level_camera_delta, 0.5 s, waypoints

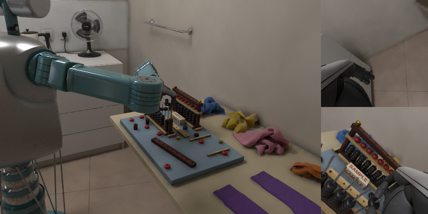R 42 466 1013, 0 100 0, 88 0 48, 9, tips 18 30 106, 18 63 108, 6 45 63. L -641 561 1307, -8 99 -11, -60 -14 -79, 96, tips 15 12 123, 21 -106 124, 4 -106 125. Base. Camera 1385, 2 40 92, 100 -4 0

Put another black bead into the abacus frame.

R500544500500500500491t501504498i501494497m500500500 L500500500
